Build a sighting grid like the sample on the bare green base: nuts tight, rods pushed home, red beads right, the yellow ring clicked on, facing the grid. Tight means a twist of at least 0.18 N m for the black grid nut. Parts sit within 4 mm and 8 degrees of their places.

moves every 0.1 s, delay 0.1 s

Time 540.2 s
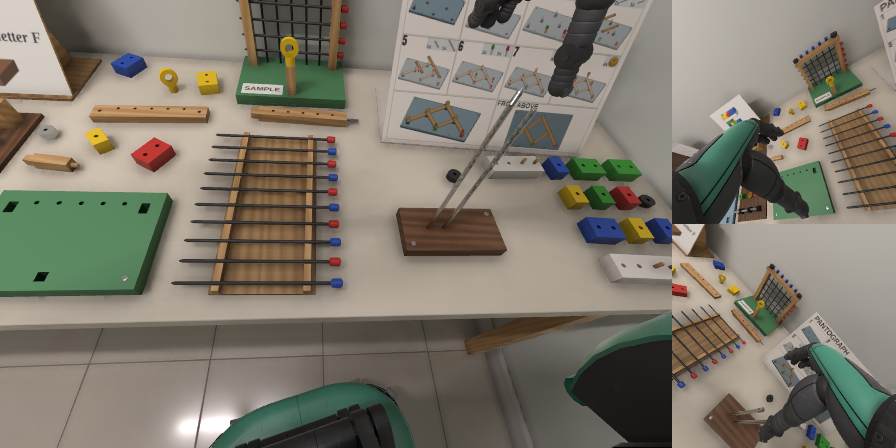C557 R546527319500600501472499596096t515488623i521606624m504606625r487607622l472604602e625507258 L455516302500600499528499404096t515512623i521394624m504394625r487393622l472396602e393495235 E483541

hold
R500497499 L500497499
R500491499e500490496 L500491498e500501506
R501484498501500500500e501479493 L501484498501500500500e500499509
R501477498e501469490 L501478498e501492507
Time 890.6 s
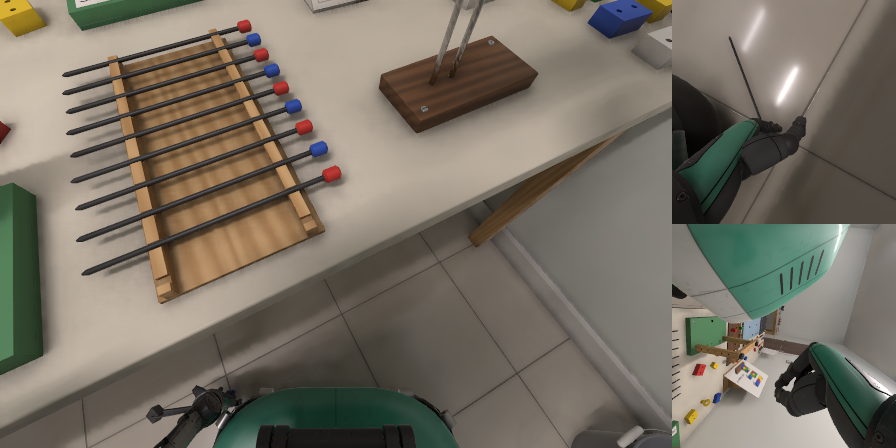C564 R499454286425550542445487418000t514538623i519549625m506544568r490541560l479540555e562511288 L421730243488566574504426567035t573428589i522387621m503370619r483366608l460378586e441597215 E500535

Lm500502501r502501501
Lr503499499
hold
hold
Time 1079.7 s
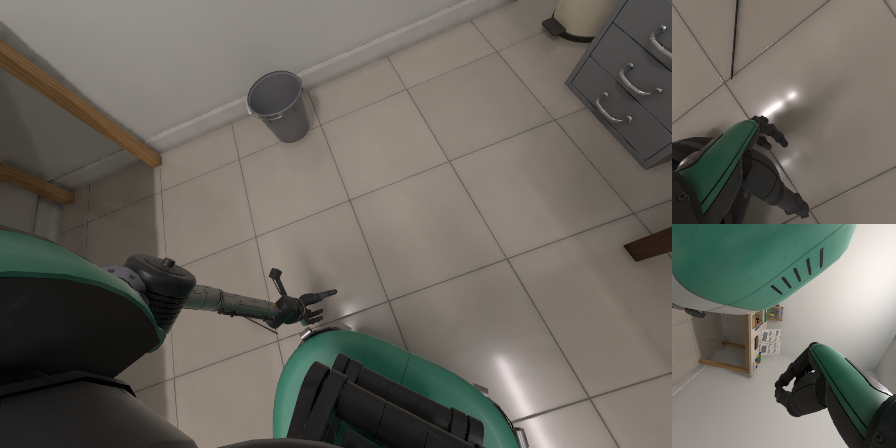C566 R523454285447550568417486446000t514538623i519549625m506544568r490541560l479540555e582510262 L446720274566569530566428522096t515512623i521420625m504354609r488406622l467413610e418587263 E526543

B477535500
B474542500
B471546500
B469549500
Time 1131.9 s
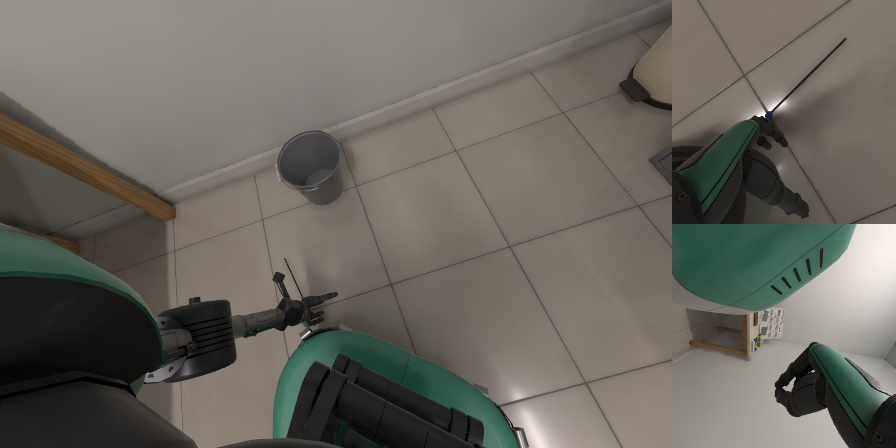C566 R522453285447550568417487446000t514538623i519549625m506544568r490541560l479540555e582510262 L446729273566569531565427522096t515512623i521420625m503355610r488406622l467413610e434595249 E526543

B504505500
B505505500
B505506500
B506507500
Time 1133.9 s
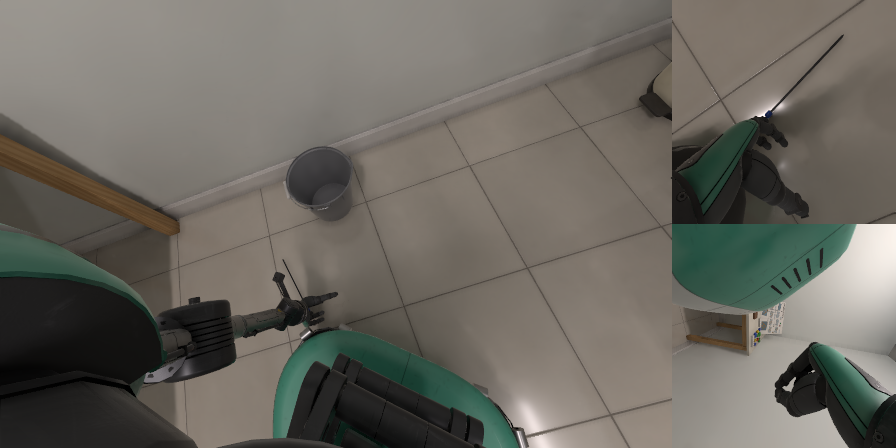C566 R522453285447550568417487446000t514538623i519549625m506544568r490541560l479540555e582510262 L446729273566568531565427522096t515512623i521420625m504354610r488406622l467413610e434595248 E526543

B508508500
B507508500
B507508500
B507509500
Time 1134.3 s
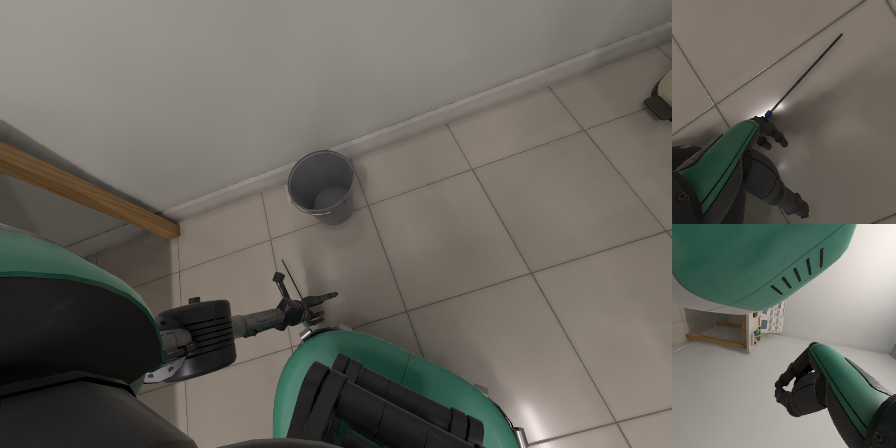C566 R522453285447550568417486446000t514538623i519549625m506544568r490541560l479540555e582510261 L445729273566569530565427522096t515512623i521420625m504354610r488406622l467413610e434595248 E526543

B507508500
B506508500
B506507500
B506507500
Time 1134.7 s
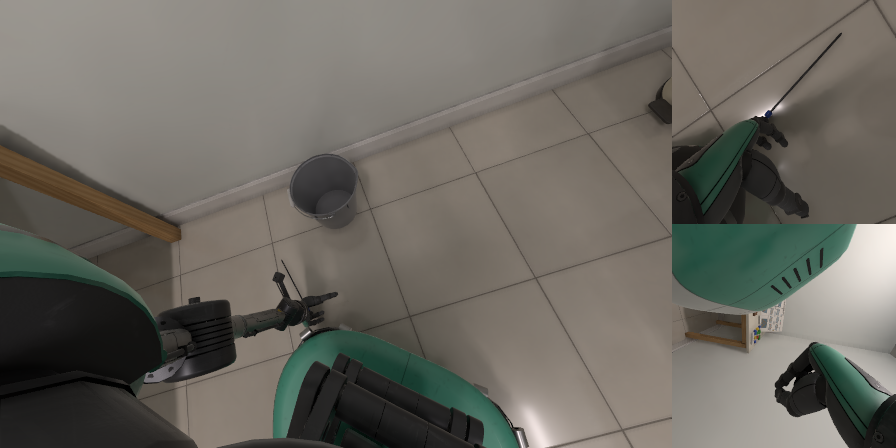C566 R522453285447550568417487446000t514538623i519549625m506544568r490541560l479540555e582510261 L445729273566569531565427522096t515512623i521419625m504354610r488406622l467413610e434595248 E526543

B506507500
B505507500
B505506500
B505505500
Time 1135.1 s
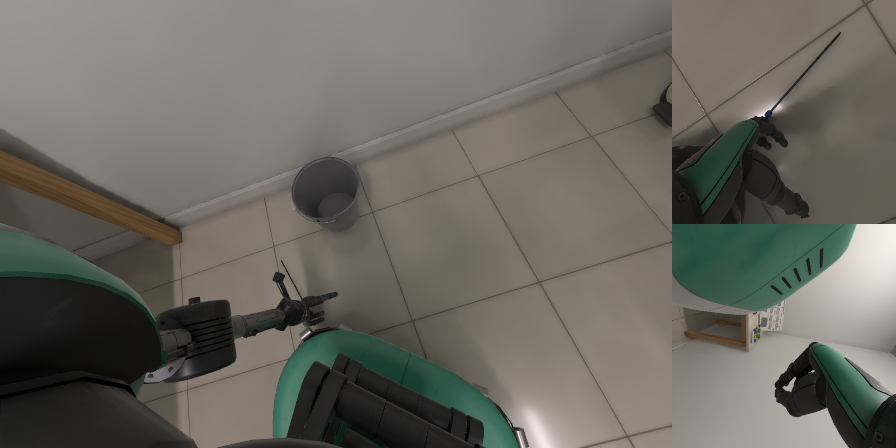C566 R522453285447550568417487446000t514538623i519549625m506544568r490541560l479540555e582510262 L446729273566569530565427522096t515512623i521419625m504354610r488406622l467413610e434595248 E526543

B505505500
B504505500
B504505500
B503504500
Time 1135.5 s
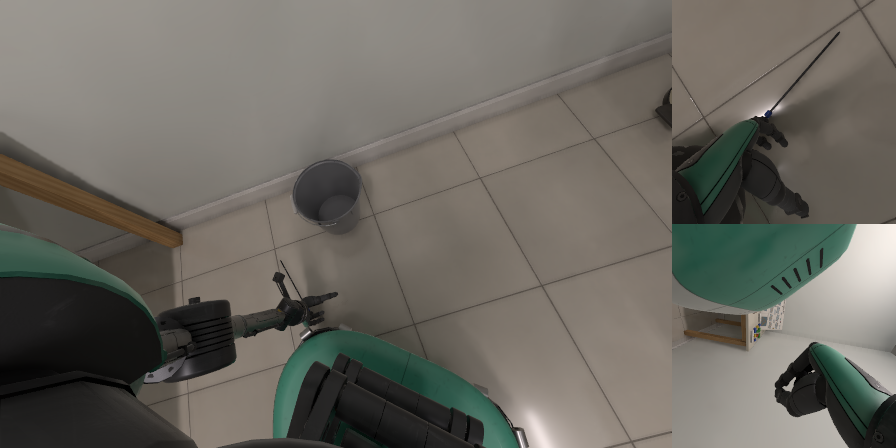C566 R522453285447550568417487446000t514538623i519549625m506544568r490541560l479540555e582510262 L446729273566569530565427522096t515512623i521419625m504354610r488406622l467413610e434595248 E526543

B503504500
B502503500
B502502500
B502502500
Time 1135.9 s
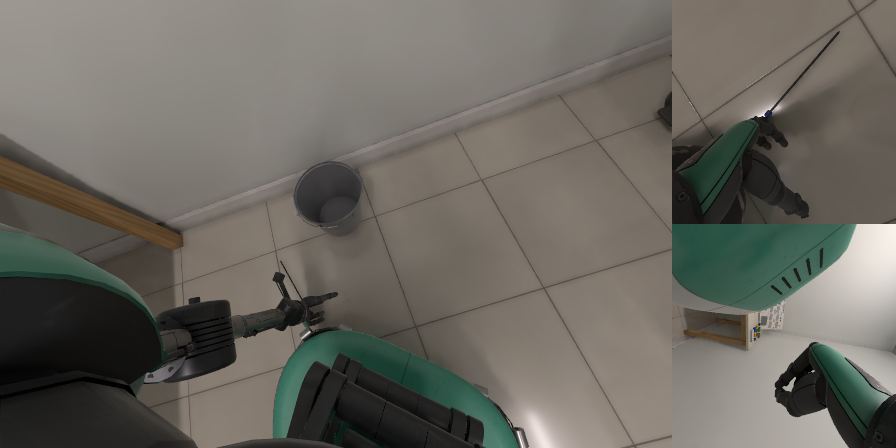C566 R522453285447550568417487446000t514538623i519549625m506544568r490541560l479540555e582510262 L446729273566569530565427522096t515512623i521419625m504354610r488406622l467413610e433595249 E526543

Ri499502500
hold
hold
B501501500
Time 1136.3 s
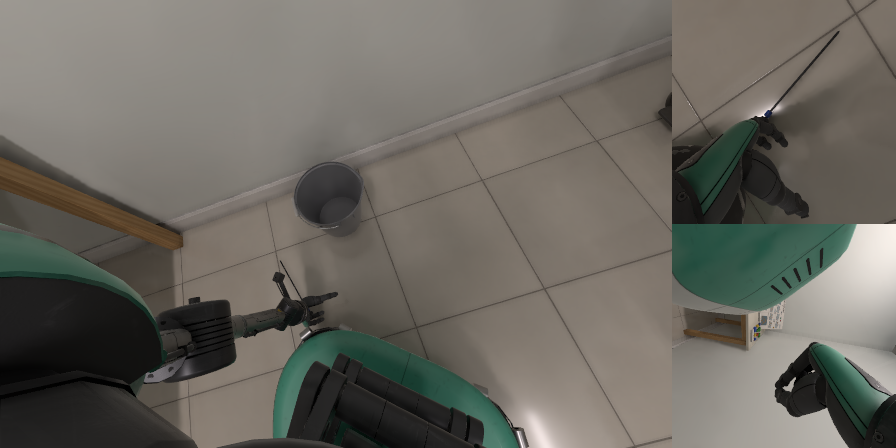C566 R522453285447550568417487446000t514538623i518549625m506544568r490541560l479540555e582510262 L446729273566569530565427522096t515512623i521419625m504354610r488406622l467413610e433595249 E526543

Ri500502500 B502503500
Ri500502500 B504505500
Ri500502500 B505506500
Ri500502500 B506507500
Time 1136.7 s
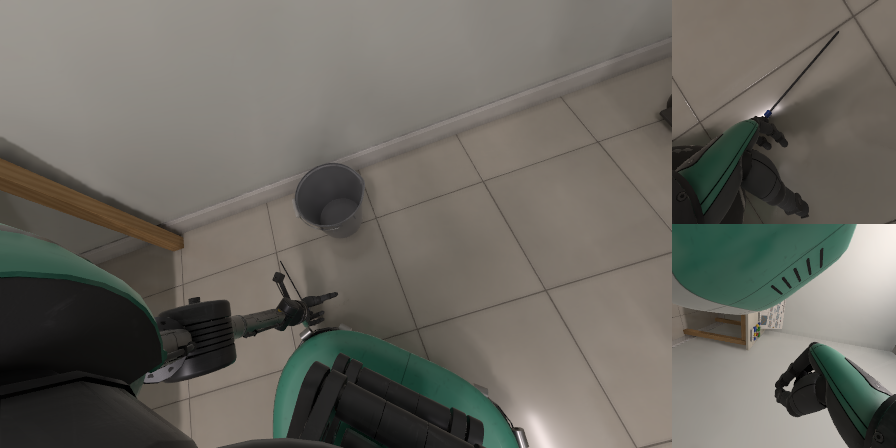C566 R522453285447550568417487446000t514538623i518549625m506544568r490541560l479540555e582510262 L446729273566568531565427522096t515512623i521419625m504354610r488406622l467413610e434595248 E526543

Ri500502500 B506507500
Ri500502500 B506507500
Ri500502500 B506506500
Ri500502500 B505506500
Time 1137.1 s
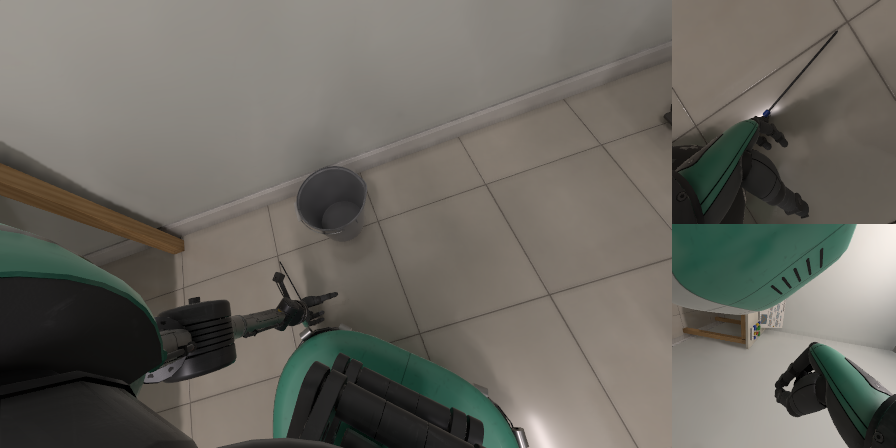C566 R522453285447550568417487446000t514538623i518549625m506544568r490541560l479540555e582510262 L446729273566569531565427522096t515512623i521420625m504354610r488406622l467413610e434595248 E526543

Ri500502500 B503504500
Ri500502500 B501502500
Ri500502500
Ri500502500 Lm501500499
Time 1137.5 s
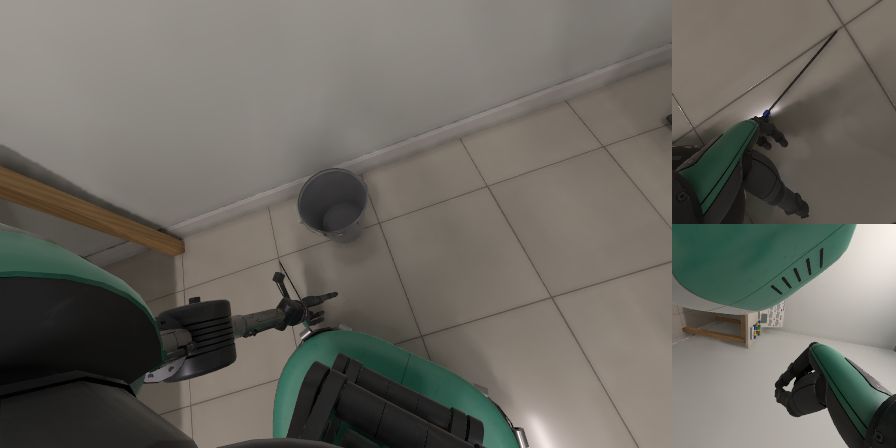C566 R522453285447550568417487446000t514538623i518549625m506544568r490541560l479540555e582510262 L446729273566569530565427522096t515512623i521419625m504354610r488406622l467413610e434595249 E526543

Ri500502500
Ri500502500
Ri500502500
Ri500502500
Ri500502500
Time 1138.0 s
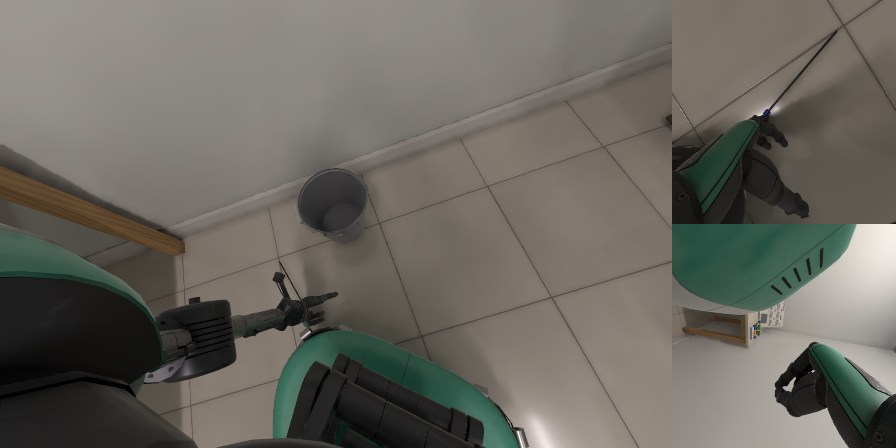C566 R522453285447550568417487446000t514538623i518549625m506544568r490541560l479540555e582510262 L446729273566569531565427522096t515512623i521419625m505355609r488406622l467413610e433595249 E526543

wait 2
L502500498
L503500496
L502500494
L498499495
L495499497
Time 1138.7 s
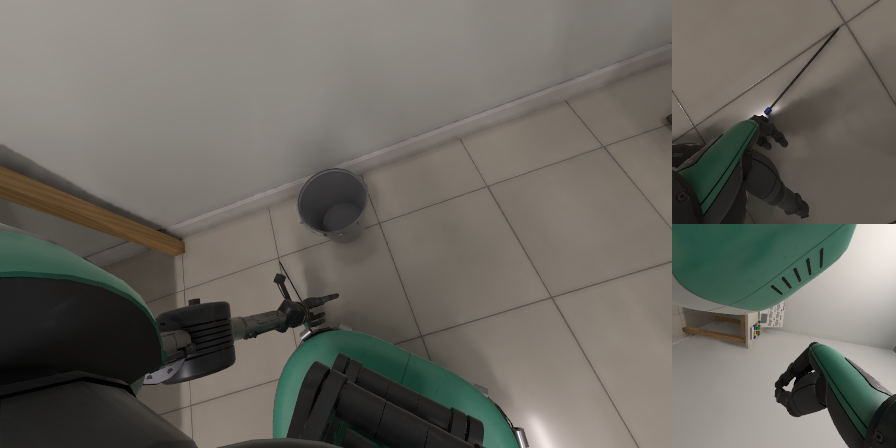C566 R522453285447550568417487446000t514538623i518549625m506544568r490541560l479540555e582510262 L446729272566568531565427522096t515512623i521420625m505355609r488406622l467413610e433595248 E526543

L495499498
L497500499
hold
hold
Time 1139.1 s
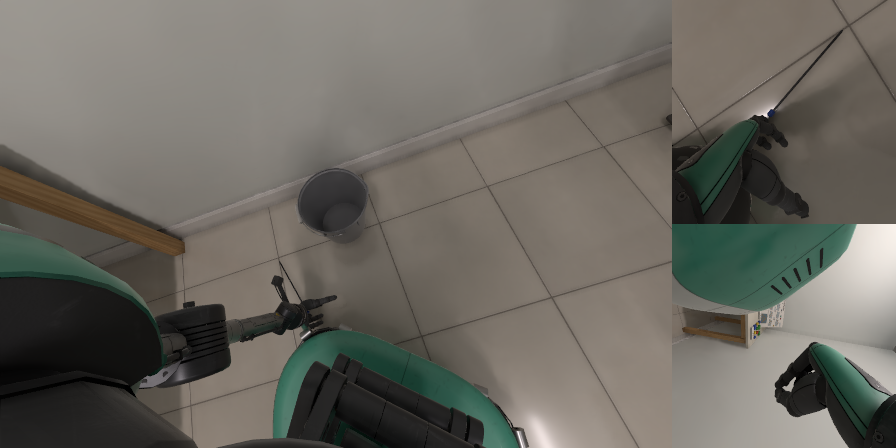C566 R522453285447550568417487446000t514538623i518549625m506544568r490541560l479540555e582510262 L445729271566569531565427522096t515512623i521419625m505355609r488406622l467413610e432595247 E526543

hold
B500501500
B502508498
B506519496
B508525494
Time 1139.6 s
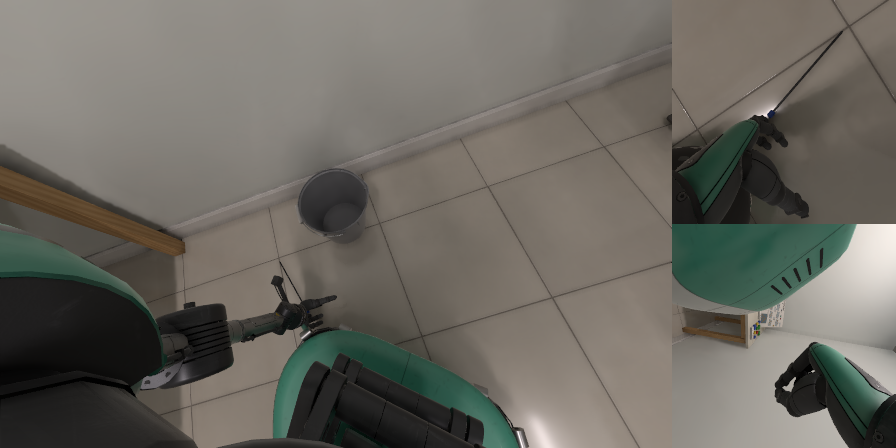C566 R523453285447550568417487446000t514538623i518549625m506544568r490541560l479540555e581510262 L444729271566569531565427522096t515512623i521420625m505355609r488406622l467413610e432595248 E526543

B506520496
hold
Lm504496498
Lm508495497 B499499500
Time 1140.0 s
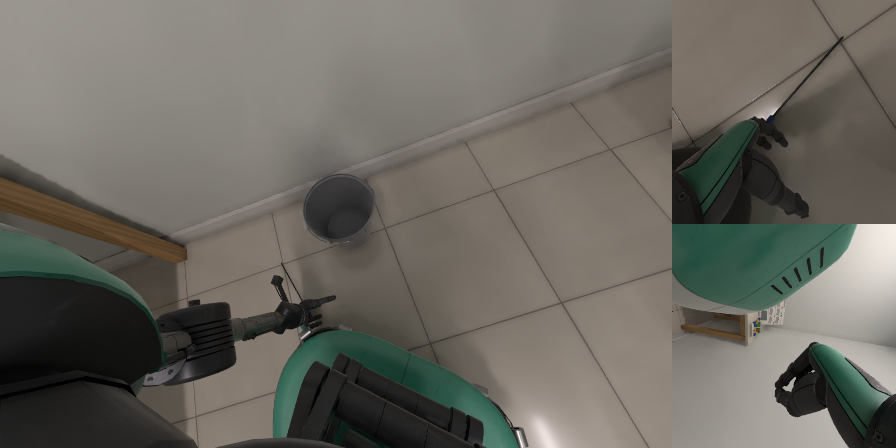C566 R522454285447551568417487446000t514538623i518549625m506544568r490541560l479540555e582510262 L445730270565570530566429523096t515512623i521419625m500360613r488406622l467413610e435596248 E526543

Lm510495496 B500501500
Lm504497497 B501503500
Lm498499499 B501504499
Lm494499499 B501504499
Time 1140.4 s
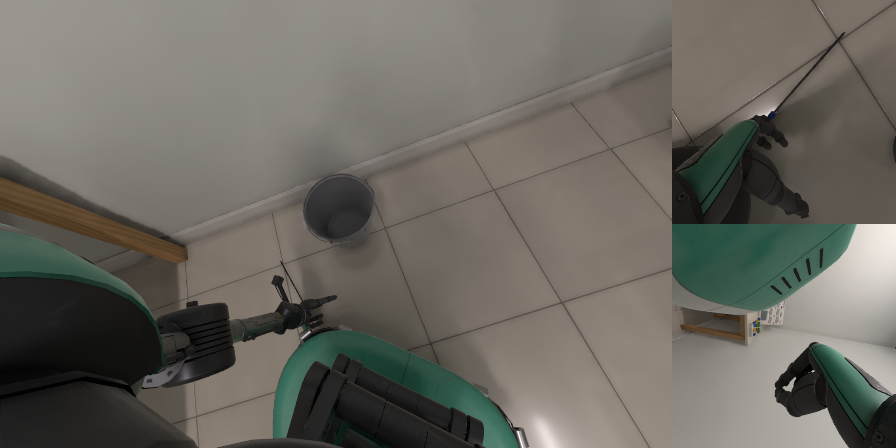C566 R522453285447550568417487446000t514538623i518549625m506544568r490541560l479540555e582510262 L445729271566569530565428522096t515512623i521419625m508354609r488406622l467413610e433595248 E526543

Lm495501501 B501504499
Lm498501501 B502505499
B502506498
Lm501501501 B502506498
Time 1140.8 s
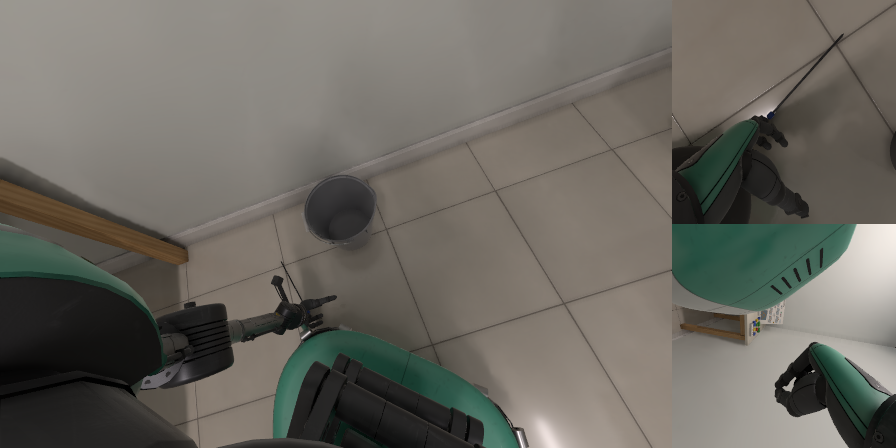C566 R522453285447550568417487446000t514538623i518549625m506544568r490541560l479540555e582510262 L445729271566569531565427522096t515512623i521419625m503354609r488406622l467413610e432595247 E526543

B502507499
B502507499
B502508498
B502508498
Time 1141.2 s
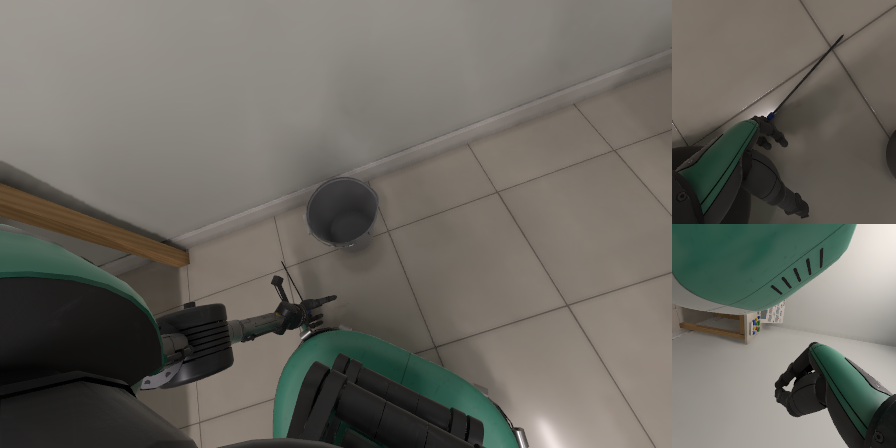C566 R522453285447550568417487446000t514538623i518549625m506544568r490541560l479540555e582510262 L445729271566569531565427522096t515512623i521419625m504354610r488406622l467413610e432595247 E526543

B502509498
B503509498
B503509498
B503509498
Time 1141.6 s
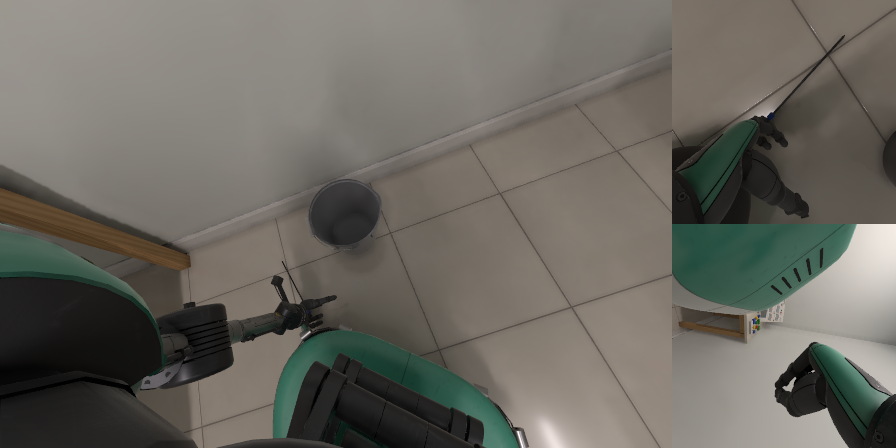C566 R522453285447550568417487446000t514538623i518549625m506544568r490541560l479540555e582510262 L445729271566568531565427522096t515512623i521419625m504354610r488406622l467413610e432595247 E526543

B503510498
B503511498
B503511498
B503511498
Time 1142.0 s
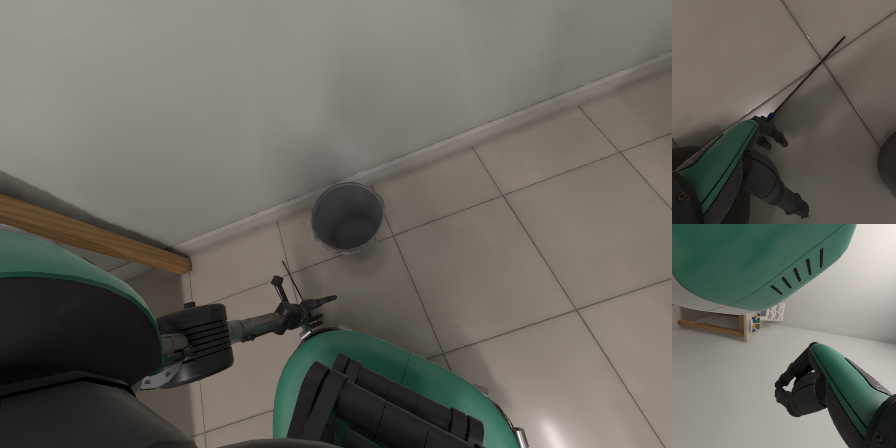C566 R522453285447550568417487446000t514538623i518549625m506544568r490541560l479540555e582510262 L445729271566569531565427522096t515512623i521419625m504354610r488406622l467413610e432595247 E526543

B503510497
B503511497
B503511498
B503511498
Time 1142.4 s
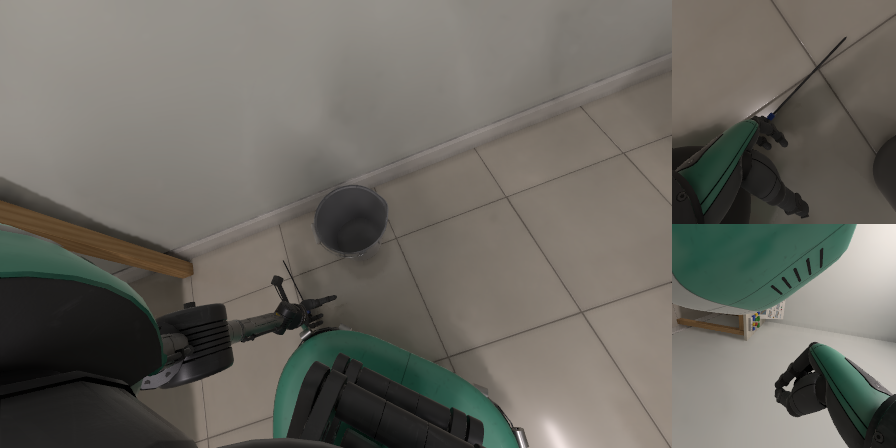C566 R522453285447550568417487446000t514538623i518549625m506544568r490541560l479540555e582510262 L445729271566569531565427522096t515512623i521419625m504354610r488406622l467413610e432595247 E526543

B503511498
B503511497
B503511497
Ri500502500 B503511497
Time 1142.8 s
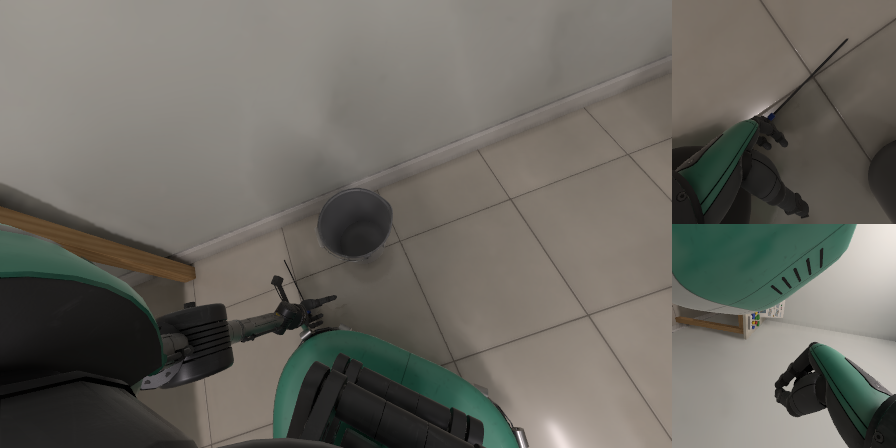C566 R522453285447550568417487446000t514538623i518549625m506544568r490541560l479540555e582510262 L445729271566569531565427522096t515512623i521419625m504354610r488406622l467413610e432595247 E526543

B503511498
B503511498
B503511498
B503511498
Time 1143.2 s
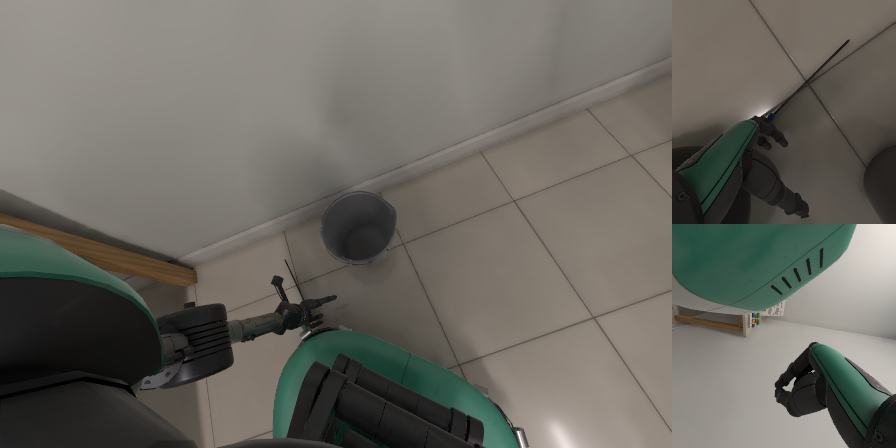C566 R522453285447550568417487446000t514538623i519549625m506544568r490541560l479540555e582510262 L445729271566569531565427522096t515512623i521419625m504354610r488406622l467413610e432595247 E526543

B503510498
B503510498
B503509498
B503509498
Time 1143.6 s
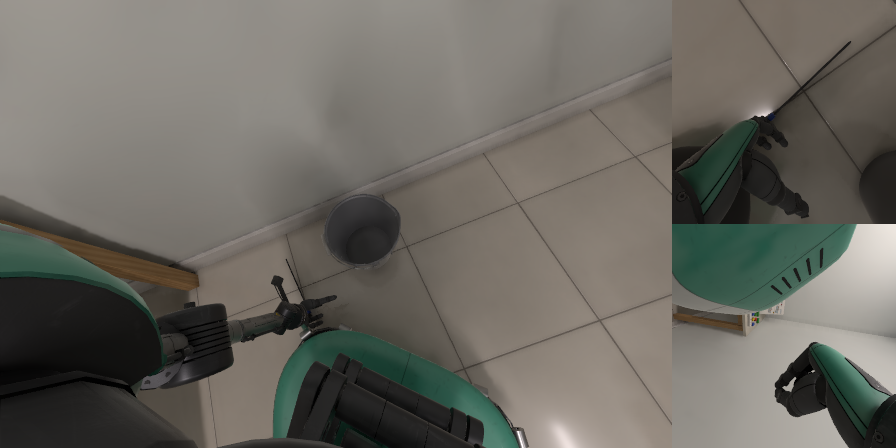C566 R522453285447550568417487446000t514538623i519549625m506544568r490541560l479540555e582510262 L445729271566568531565427522096t515512623i521419625m504354610r488406622l467413610e432595247 E526543

B503508498
B502508498
B502508498
B502508498
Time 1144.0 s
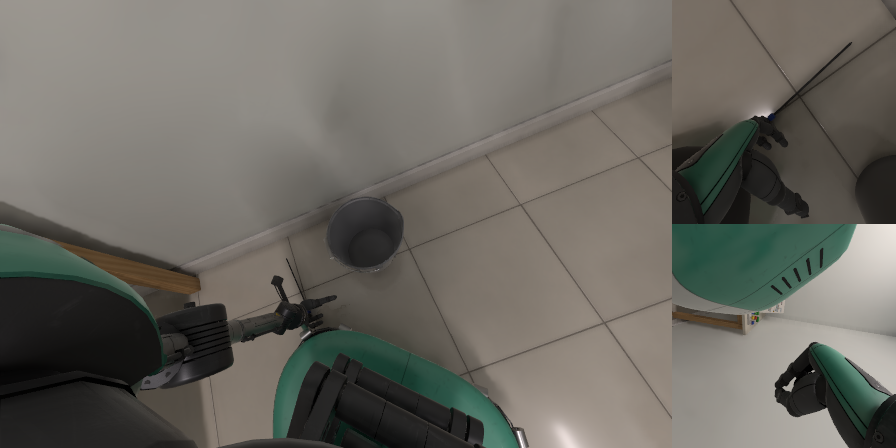C566 R522453285447550568417487446000t514538623i519549625m506544568r490541560l479540555e582510262 L445729271566569531565427522096t515512623i521419625m504354610r488406622l467413610e432595247 E526543

B502507498
B502506499
B502505499
B501505499
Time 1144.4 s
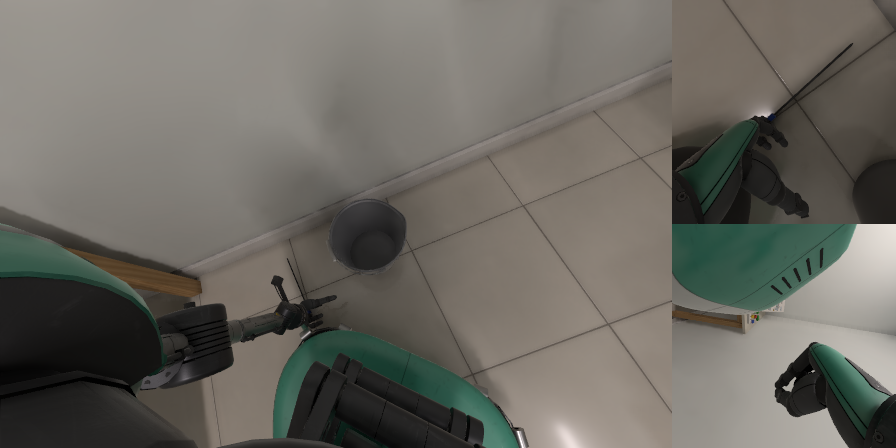C566 R522453285447550568417487446000t514538623i519549625m506544568r490541560l479540555e582510262 L445729271566569531565427522096t515512623i521419625m504354610r488406622l467413610e432595247 E526543

B501505499
B501504499
B501503499
B501502500
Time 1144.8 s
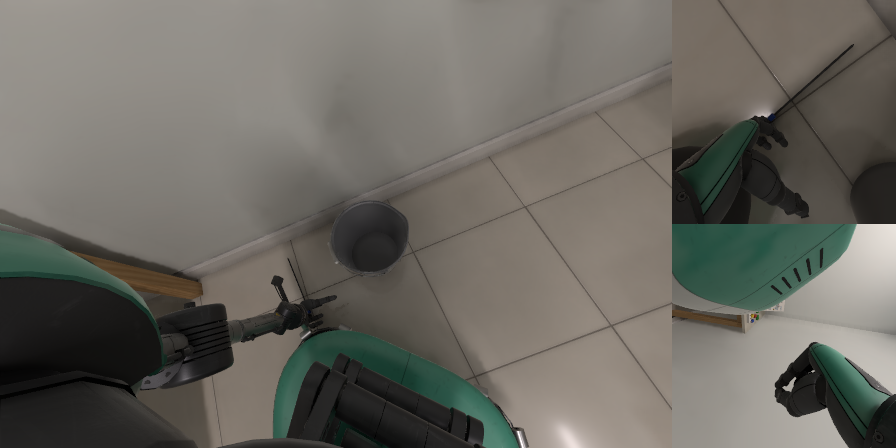C566 R522453285447550568417487446000t514538623i519549625m506544568r490541560l479540555e582510262 L445729271566568531565427522096t515512623i521419625m504354610r488406622l467413610e432595247 E526543

B501502500
hold
hold
B501506499
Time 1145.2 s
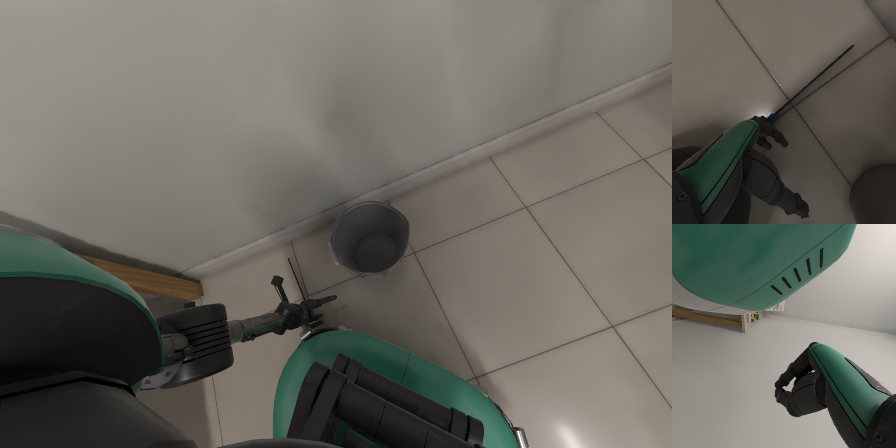C566 R522453285447550568417487446000t514538623i519549625m506544568r490541560l479540555e582510262 L445729271566569531565427522096t515512623i521419625m504354610r488406622l467413610e432595247 E526543

B504516496
B507525494
B507524495
hold
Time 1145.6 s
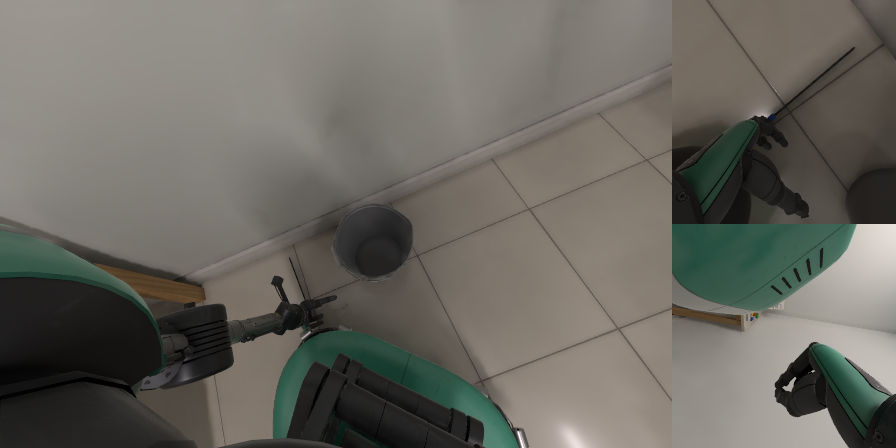C566 R523453285447550568417487446000t514538623i519549625m506544568r490541560l479540555e582510262 L445729271566569531565427522096t515512623i521419625m504354610r488406622l467413610e432595247 E526543

hold
Lm509490492
Lm513487488
Lm513488486
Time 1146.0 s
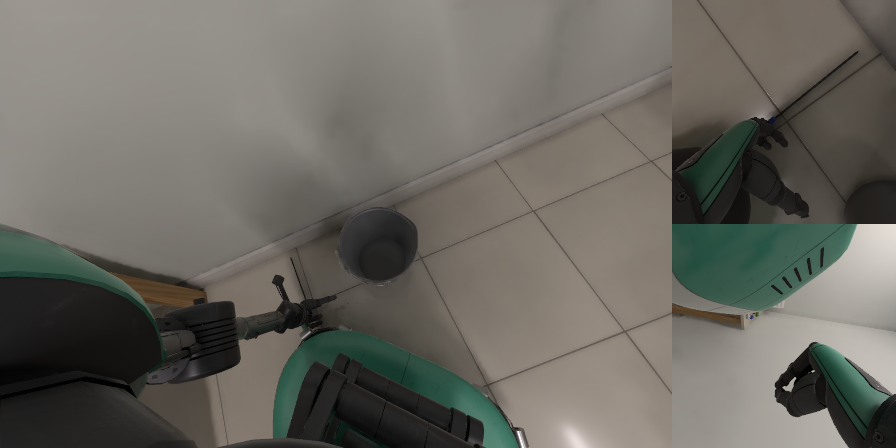C566 R523454285447550568417486446000t514538623i519549625m506544568r490541560l479540555e581511262 L444730271565570530567429523096t515512623i521419625m502357611r488406622l467413610e434596249 E526543

Lm513487486
Lm513487485
Lm513488486
Lm514492490
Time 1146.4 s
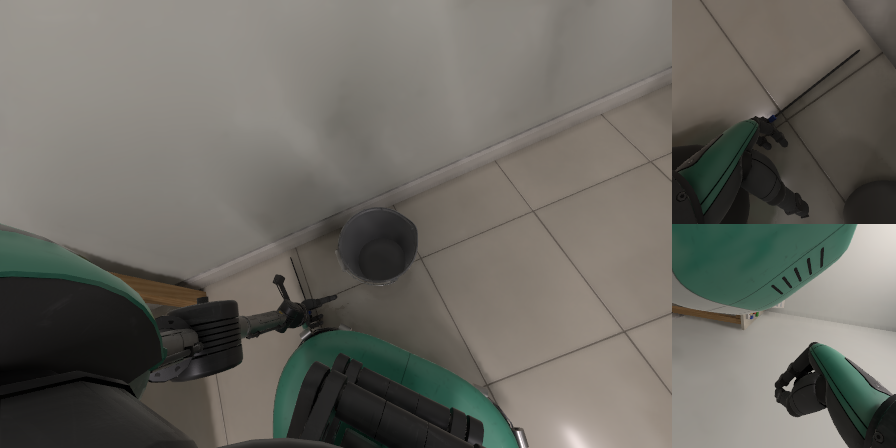C566 R523454285447550568417487446000t514538623i519549625m506544568r490541560l479540555e582511262 L444730272564571530567430525096t515512623i521419625m504356612r488406622l467413610e436596250 E526543

Lm514495493
R499500502 L500500500500500500500m514494493e496500500
L503499501m514494494e491499501
R499500501 L504497498m514494494e474496499
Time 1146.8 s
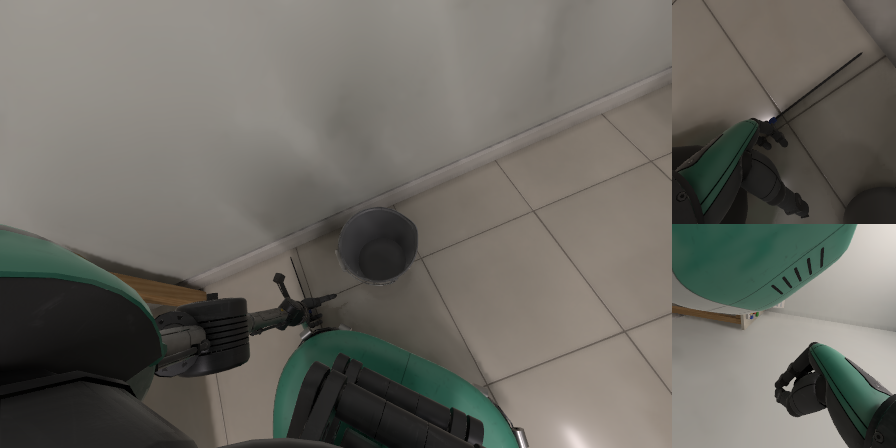C566 R523454285447550568417487446000t514538623i519549625m506544568r490541560l479540555e582511262 L444731272561573529568432528096t515512623i521419625m503359615r488406622l467413610e441596251 E526543

L503495492m498494494e463495499
L504494493m486494494e468494503
L502495494m486494494e477495503
Lm489497496e488497502
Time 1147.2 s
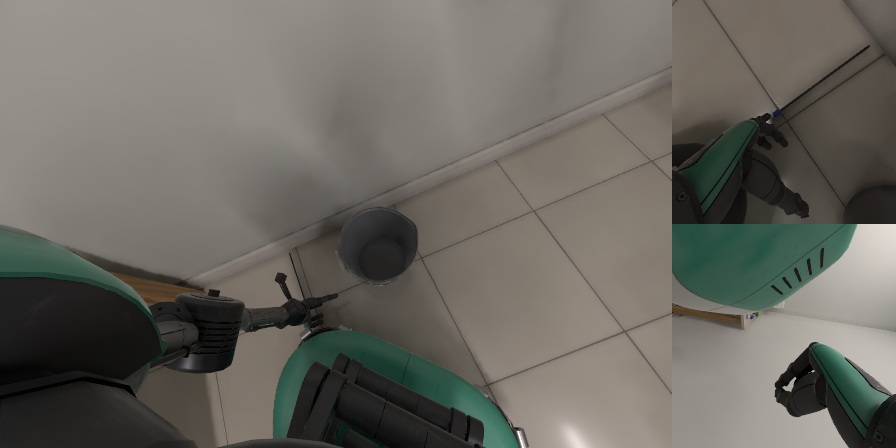C566 R522454285447550568417487446000t514538623i519549625m506544568r490541560l479540555e582511262 L445730271562573529568431526096t515512623i521419625m511349606r488406622l467413610e434595252 E526543

Lm498502502
Lm502504504
Lm503506505
Lm502504504
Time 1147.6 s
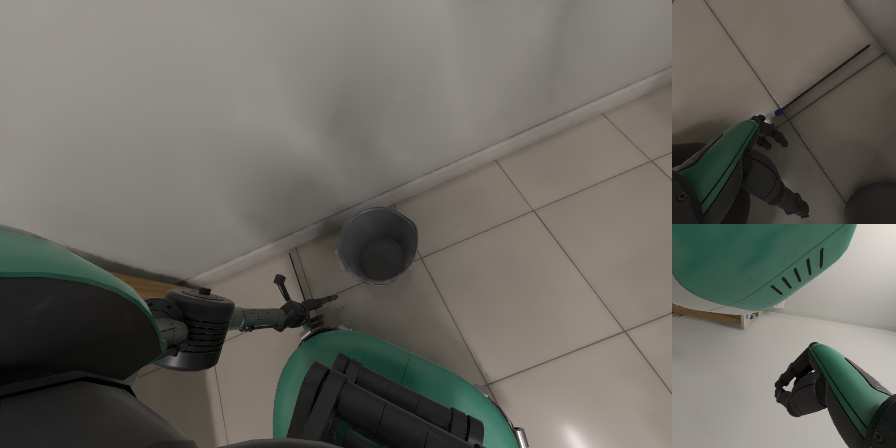C566 R522453285447550568417487446000t514538623i519549625m506544568r490541560l479540555e582510262 L445729270563572530567431526096t515512623i521419625m502349605r488406622l467413610e431594252 E526543

Lm501503502
Ri499502500 L501499499
hold
L501500500
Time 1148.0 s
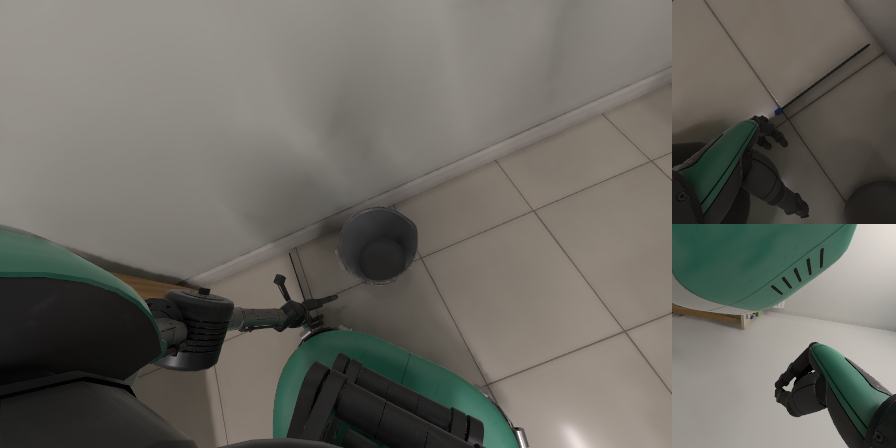C566 R522453285447550568417487446000t514538623i518549625m506544568r490541560l479540555e582510262 L445729270563572530567430526096t515512623i521419625m504354609r488406622l467413610e431594252 E526543

Ri500502500
Ri500502500
Ri500502500 Lt510488501i500490500m500506505r500508500l499505500
Ri500502500 Lt509477502i499494501r499517500l496516502
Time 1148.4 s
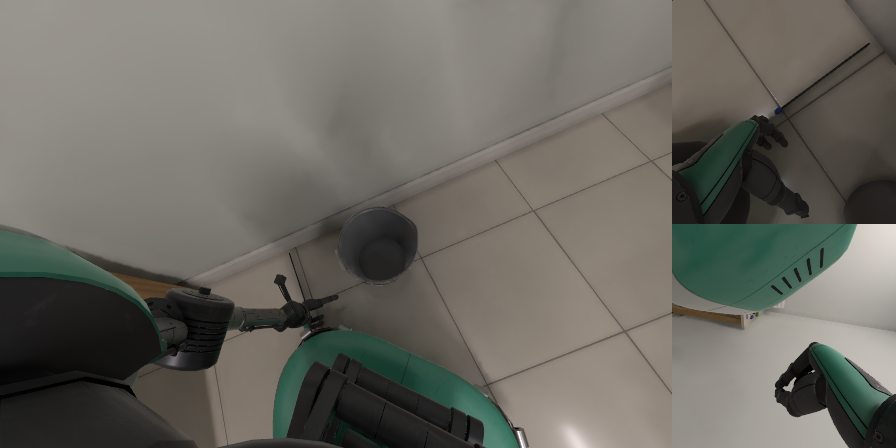C566 R522454285447550568417487446000t514538623i518549625m506544568r490541560l479540555e582510262 L445729270563572530567430526096t515512623i521419625m504354609r488406622l467413610e431594252 E526543

Ri500502500 Lt507469502i501483498r496513502l494517501
Ri500502500 Lt502473500i502483497r498517498l497516500
Ri500502500 Li503483497r500517497l502514499
Ri500502500 Li502483495r501516496l504512498
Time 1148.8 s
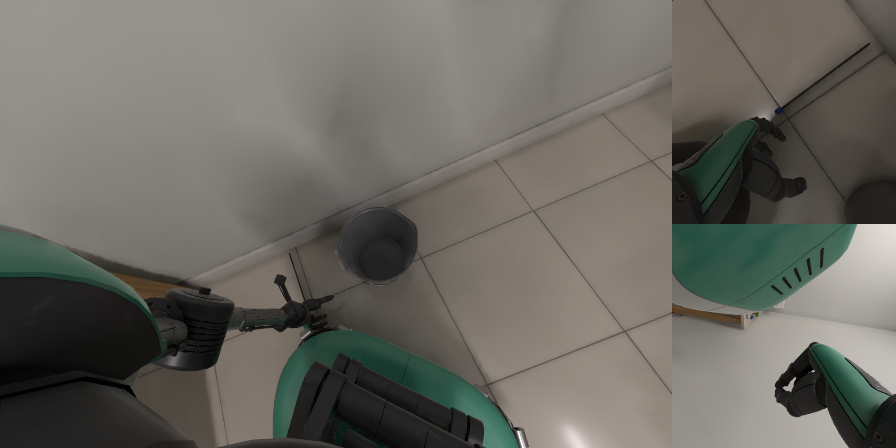C566 R522454285447550568417487446000t514538623i518549625m506544568r490541560l479540555e582511262 L445729270563572530567430526086t524483625i522403624m504360614r485422623l462431611e431594252 E526543

Ri500502500 Li502483494r502516495l504512497
Ri500502500 Li501484493r502515494l503512496
Ri500502500 Li501484492r502514493l503511495
Ri500502500 Li501486491r502514492l503511495
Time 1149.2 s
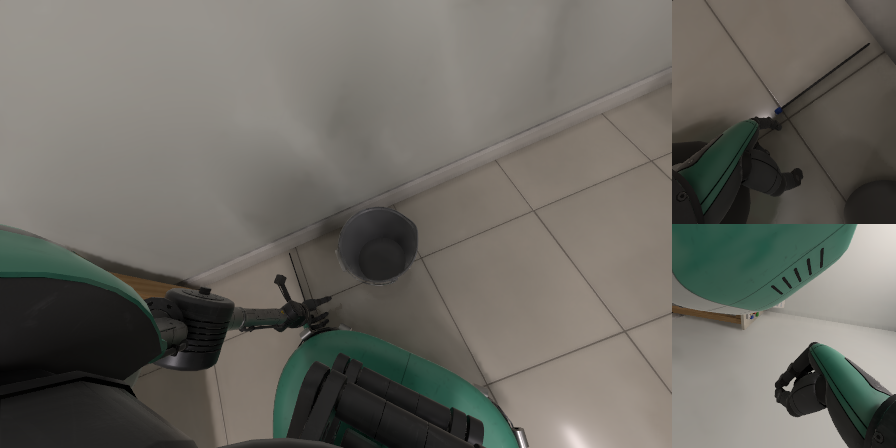C566 R522454285447550568417487446000t514538623i518549625m506544568r490541560l479540555e582511262 L445729270563572530567430526089t524475625i524382618m504360614r487444617l466446608e431594252 E526543

Ri500502500 Li501488491r502513491l503510494
Ri500502500 Li501491492r502512490l502510493
Ri500502500 Li501491491r502511489l502510493
Ri500502500 Li501491490r501510489l501510492
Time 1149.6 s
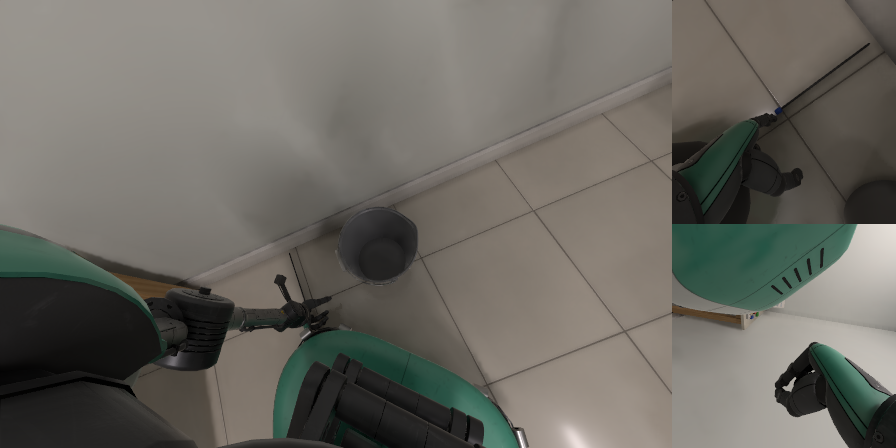C566 R522454285447550568417487446000t514538623i518549625m506544568r490541560l479540555e582511262 L445729270563572530567430526096t524475625i526366607m504360614r490460606l474454602e431594252 E526543

Li501493492r501509488l501510492
Lr501508488l499510492
Li500498498r501505490l498509491
Lr500502492l497507492
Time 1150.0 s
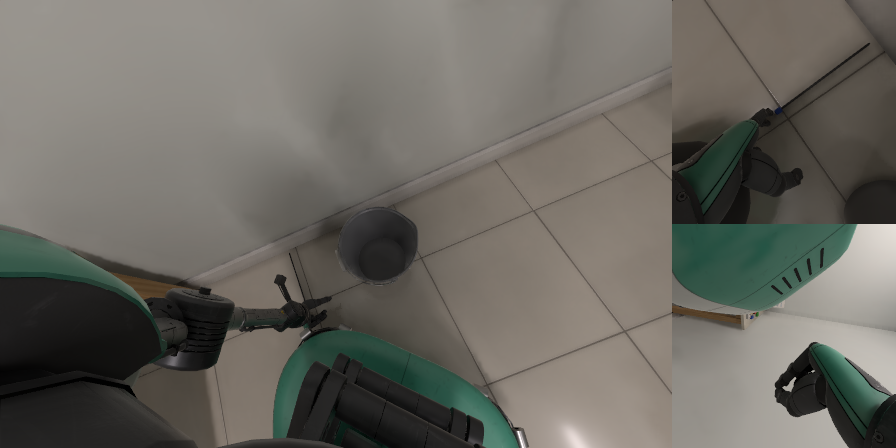C566 R522454285447550568417487446000t514538623i518549625m506544568r490541560l479540555e582511262 L445729270563572530567430526096t524475625i527358597m504360614r491472591l478466591e431594252 E526543

Lr500500494l497504493
L500499499500501498500r500499495l497502495
L496499497r500499495l497500496
L493499496500502498500r500499495l497500496
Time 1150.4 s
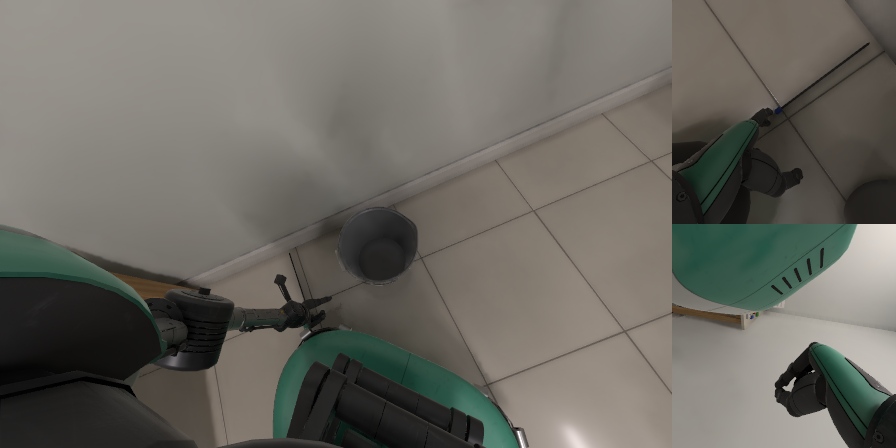C566 R522454285447550568417487446000t514538623i518549625m506544568r490541560l479540555e582511262 L446729270564571529566430525096t524475625i527357597m504360614r492474582l477473581e431594252 E526543

L493499497501502498500r500499495l498500496
Lr500498495l498500496
L497500498r500498496l498499496
Lr500498496l498499496
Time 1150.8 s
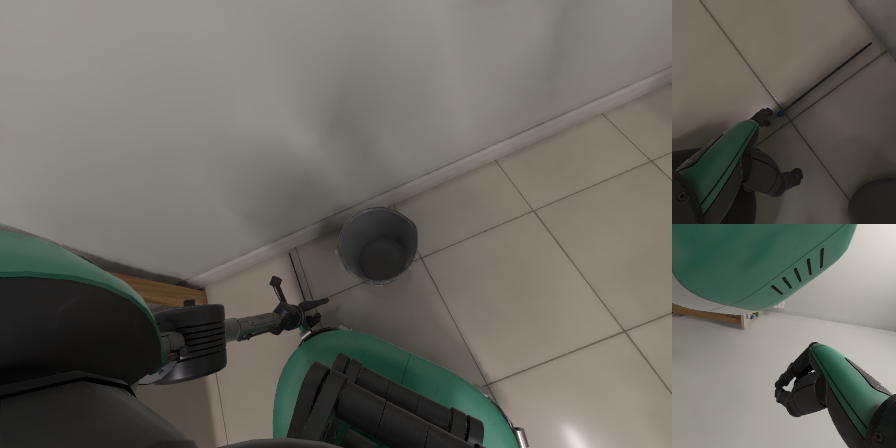C566 R522454285447550568417487446000t514538623i518549625m506544568r490541560l479540555e582511262 L443729269566569528565428524096t524475625i527357597m504360614r491472576l477473575e431595248 E526543

Lr500498496l498499496
Lr499498496l498499496
L500499501r499498496l498498496 B505504500
Lr499498496l499498496 B511511500
